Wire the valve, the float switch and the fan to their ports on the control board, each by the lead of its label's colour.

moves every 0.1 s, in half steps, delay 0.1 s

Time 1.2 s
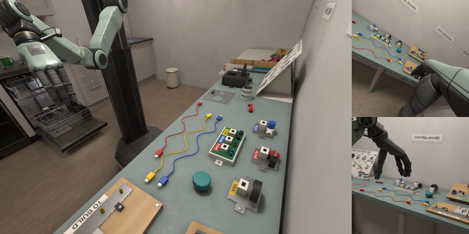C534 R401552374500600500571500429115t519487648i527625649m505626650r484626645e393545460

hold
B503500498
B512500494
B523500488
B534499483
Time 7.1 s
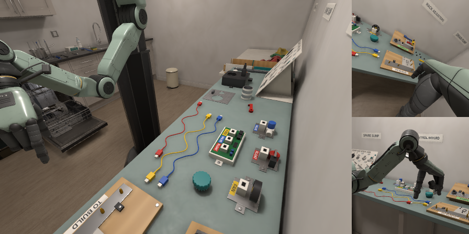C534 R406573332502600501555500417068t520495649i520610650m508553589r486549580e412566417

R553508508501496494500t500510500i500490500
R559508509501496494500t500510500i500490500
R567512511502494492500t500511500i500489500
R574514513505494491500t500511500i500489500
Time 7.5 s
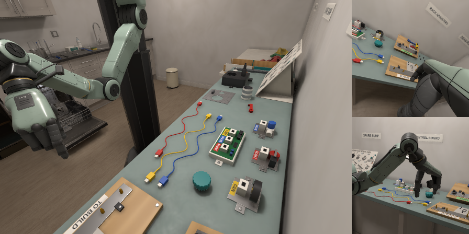C534 R420575334507600502558498419048t520508649i520597650m508553589r486549580e418570418

R584520519505492491500t500511500i500489500
R593524524503492490500t500511500i500489500
R600524531504492489500t500511500i500495500
R605526538507490488500t500510500i500495500
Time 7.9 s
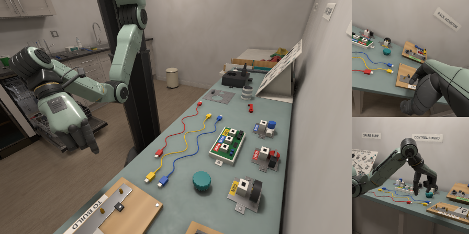C534 R441580340513599506563496422029t520521649i520587650m508553589r486549580e427577422

R606526545507490488500t500501500i500496500
R604526549507490488500t501514497i502482496m500500498r500500498
R602524555510490487500t500501500i500499500m500500501r500499500
R599522560510490487500t500503500m500500501r500500501
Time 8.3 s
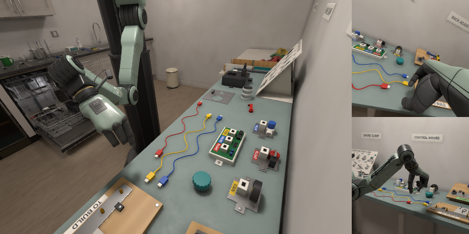C534 R462585350520597512568495427014t520530647i521575648m508553588r486548579e436584429

R596520565510490487500i498509502r500500501
R593518570510488487500
R589516575510488490500
R584514579512488491500
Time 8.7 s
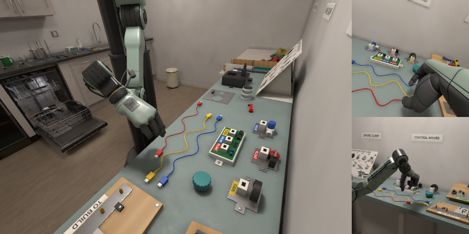C534 R485590368527594522574495433021t520528648i520584650m508553590r486548580e444591439

R581512584513490489500
R576512588513490489500
R570510594512488491500
R567506597512488491500
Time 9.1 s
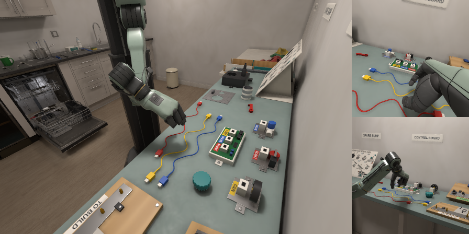C534 R502592389531589533579496439021t520528648i520584650m508553590r486548580e449597450

R560504600515488490500
R555502604517488491500
R548500604516488493500
R541500605515488495500
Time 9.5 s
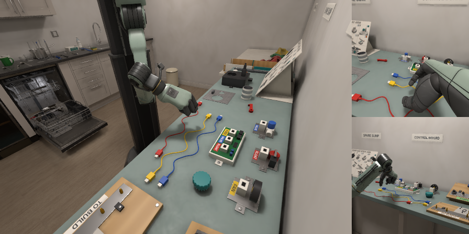C534 R513592412532584545584498445021t520528648i520584650m508553590r486548580e452601462

R534504596515488495500
R527512585513490494500
R522520570510492494500
R515528557508494498500
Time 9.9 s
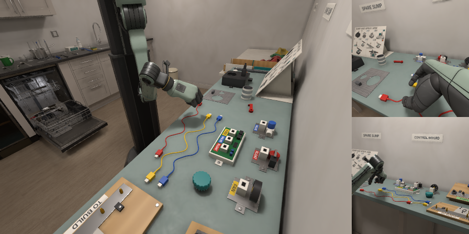C534 R519594429531579553587499451021t520528648i520584650m508553590r486548580e451603475

R512530544505496499500
R509528533505496499500
R506520522
R503514515
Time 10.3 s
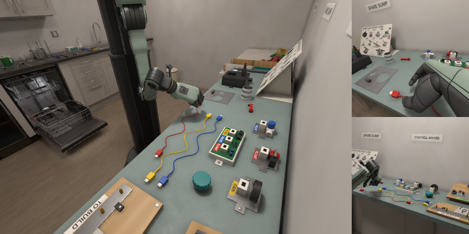C534 R521600437530577557588500453021t520528648i520584650m508553590r486548580e448604482

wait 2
R500500500
hold
R502500501
R506504506
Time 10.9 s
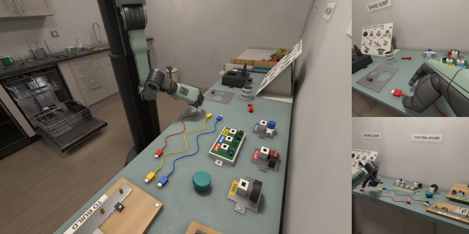C534 R521601438530577557588500453021t520528648i520584650m508553590r486548580e448604484

R513508514
R519514527
R526518536
R525522533
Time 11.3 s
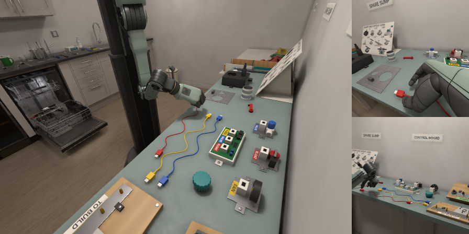C534 R525603443530577557588500453021t520528648i520584650m508553590r486548580e446605488

R520522525
R512524516
R505524507
R502518504
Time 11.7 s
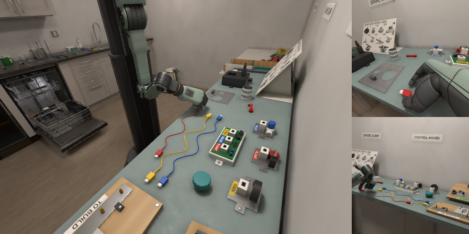C534 R528609447530577557588500453021t520528648i520584650m508553590r486548580e444605492

R501510503
hold
R500502500
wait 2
Rt499503500i500496500
Rt499506500i501492500
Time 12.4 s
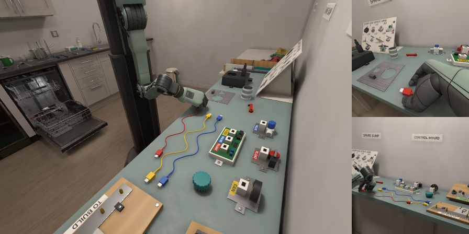C534 R528610447530577557588500453020t520529648i520583650m508553590r486548580e444605493

Rt499510500i501489500
Rt499511500i501494500
Rt499509500i501494500
Rt499500500
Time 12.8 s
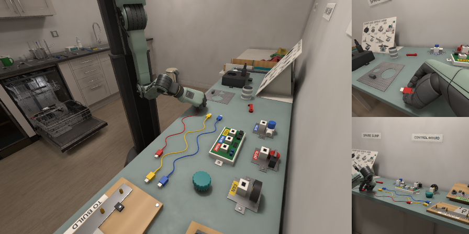C534 R528610447530577557588500453006t521538649i521574651m508553590r486548580e444605493

Rt499506498i501489497m500500498r500500499
Rt500515494i503481493m500499496r500500496
Rt501524491i504475490
Ri504477491m500500496r500500496
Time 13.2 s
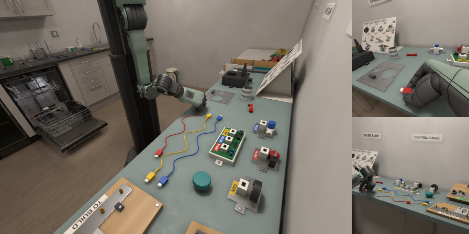C534 R528610447530577557588500453004t521538648i521571650m508552586r486548576e444605493

Rt501518495i503483494m500500496r500500497
Rt500511497i502490497m500500496r500500497
Rm500500496r500501497
Rm500500496r500501497
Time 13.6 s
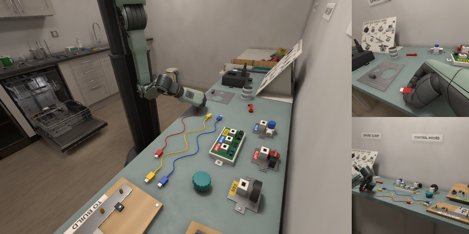C534 R528610447530577557588500453005t521538648i522572650m508552581r486549572e444605493

Rt500511497m500500496r500501497
R500496500
R500490500498498499500m500501497r500501497
R500478500495496497500
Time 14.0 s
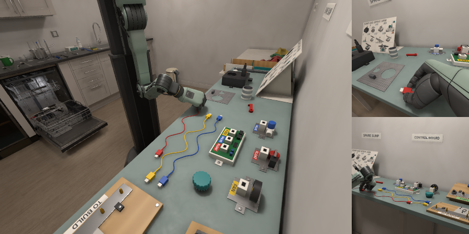C534 R528609447530577556589500454005t520538648i522572650m508553577r486550569e444605493

R501464498492494498500
R505456491488492497500m500501499r500501499
R508452482484488495500
R514454469480486495500t501511497
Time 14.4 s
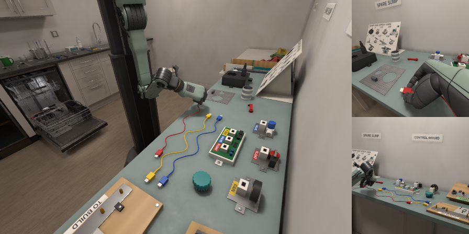C534 R529599444528582550592492461006t520538648i522572650m508554576r486551567e447605487

R520460454475482495500
R526468443472480493500
R529472438470480492500
R527474437470480492500t502513496i502486495
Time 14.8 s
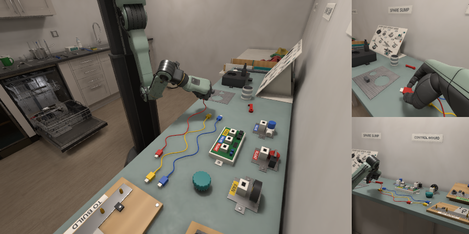C534 R534593433526589537595482476006t520538648i522572650m508554576r486551567e455603473

R527476437470480492500t502516495i502484494
R526480436470480492500t503518494i503482493
R526480436470480492500t503521493i503480492
R527482437470480492500t503523492i504477491
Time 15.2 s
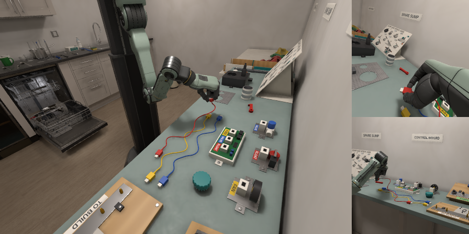C534 R540589418527594521596473496005t521538648i522571650m508554576r486551567e463599460

R527484437470480492500t503524492i504476491
R527486437470480492500
R526486436468480491500
R526488436467480493500
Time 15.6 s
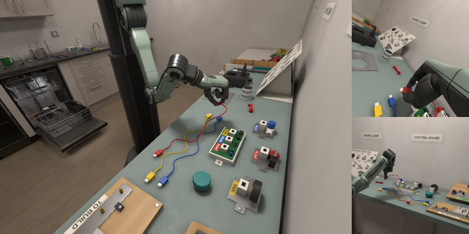C534 R547585401532595501592468521005t521538648i523571650m508554576r486551567e468594449

R526492436469480494500
R527494437470480492500
R526496436468482491500
R526496436468482491500
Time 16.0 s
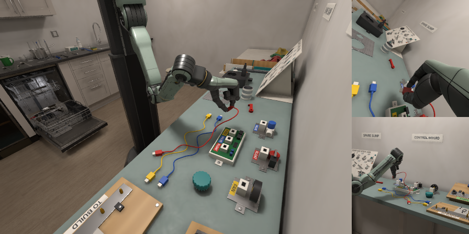C534 R552584388537592487587470540005t521538648i523571650m508554576r486551567e472588441

R526498436470480492500
R524500435469480494500
R524502435467480493500
R526504436468480491500
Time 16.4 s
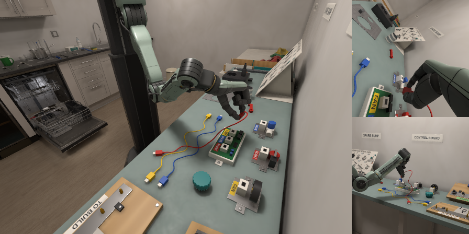C534 R559584371547584472576478561005t521538648i523571650m508554576r486551567e476582433

R526506436468480491500t504524491
R523508437469480494500
R523510437469480494500
R523514444472482493500
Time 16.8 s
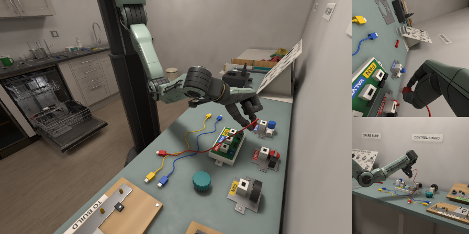C534 R565586357557573462564490576005t522539648i523572650m508554576r486551567e479574425

R522520455475484492500
R517524466478488494500
R513526478483492497500
R511522488489494498500
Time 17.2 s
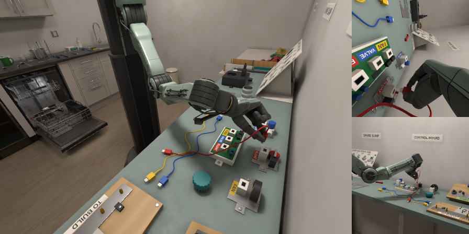C534 R569591350563565458557499582005t522539648i523572650m508554576r486551567e480570421

R507518495494496499500t504520493i502478491
R504510498t503513497i500486495
Rt502510498i500489496
hold
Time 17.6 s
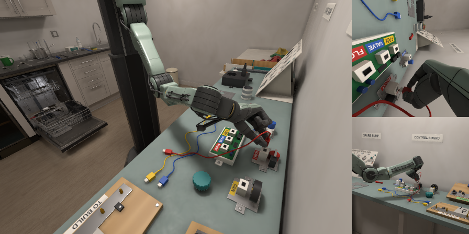C534 R570593349564564457556500583006t524538649i521572650m508554576r486551567e481570421

Ri501490497
hold
R500502500497496501500
R503506499496490500500
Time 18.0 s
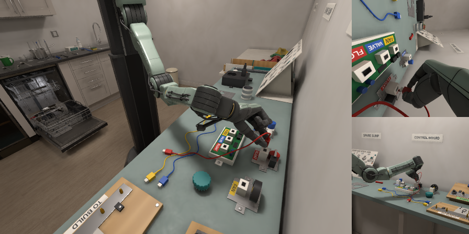C534 R570593349564564457555501584006t524538649i521572650m508554576r486551567e481570421

R503508499494486499500
R504508498493486500500t499510497
R503508499495490501500
R499510502
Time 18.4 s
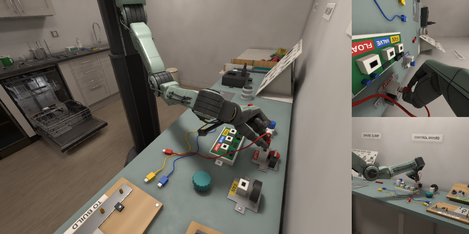C534 R571595349568562461546505588006t523538649i521572650m508554576r486551567e482567419

R499510502
R504508498
R504506498
R499508502
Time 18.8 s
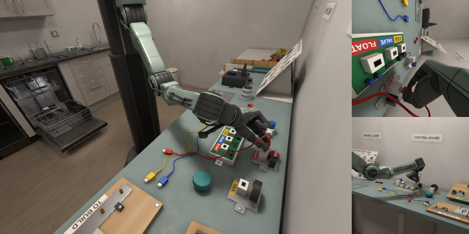C534 R571596349568562461546505588006t523538649i521572650m508554576r486551567e482566419

R497510501t500513496i502486495
R499512497t501516495i503483494
R502514497503500499500t501518494i503481493
R502516497t502520493i504479492
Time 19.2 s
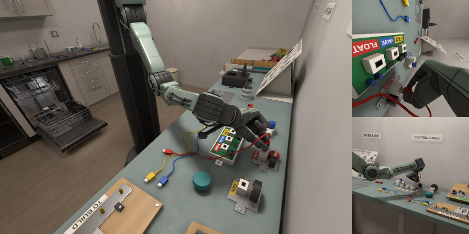C534 R571596349569561461546504589005t521539648i521572650m508554576r486551567e482566419

R502518497t502523492i504477491
R502518497502500501500i504476491
Rt503523492
hold
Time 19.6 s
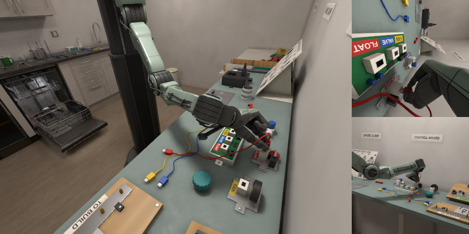C534 R571597349570561462546503589005t521539648i521572650m508554576r486551567e482566418

hold
R501508498
R501500498
R502494497
